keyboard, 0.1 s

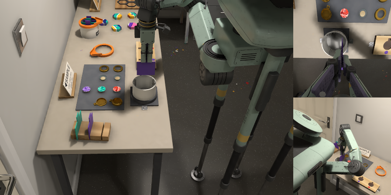R 17 698 972, 0 100 0, -5 0 100, 2. Base. Camera 886, 2 69 73, 100 -2 0

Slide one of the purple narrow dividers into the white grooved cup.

> f1 x2
